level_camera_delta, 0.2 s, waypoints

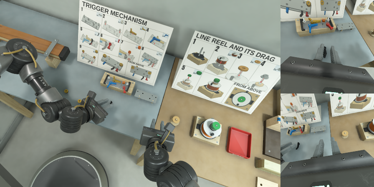R 133 697 187, 17 65 74, 97 0 -23, 24. L -72 790 298, 54 63 55, 72 -1 -70, 22. Base. Camera 843, 8 91 41, 100 -9 0

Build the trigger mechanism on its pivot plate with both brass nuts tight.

R500500500 L502501500497468503500 B500500500
